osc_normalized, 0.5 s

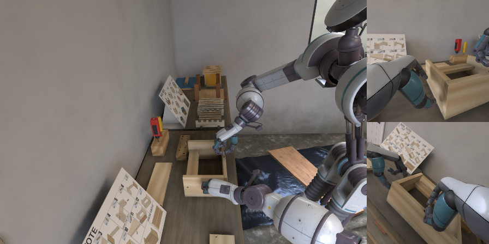R 514 -8 970, 15 5 -99, 94 29 16, 0, tips 24 45 132, 27 69 136, 9 55 81. L 563 178 910, 26 -57 -78, -95 1 -33, 41, tips 21 -15 153, 21 -100 155, 9 -54 93. Base. Camera 536 945 1704, 14 -86 -49, -99 -11 -9

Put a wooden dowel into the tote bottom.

[0.000, 0.000, -0.021, 0.000, 0.000, 0.000, 0.99, 0.000, 0.000, 0.000, 0.000, 0.000, 0.000, 0.000, 0.000, 0.000, 0.000, 0.000, 0.000, 0.000, 0.000, 0.000, 0.31, 0.000, 0.000, 0.000, 0.000, 0.000, 0.000, 0.000, 0.000, 0.000, 0.000, 0.000, 0.000]
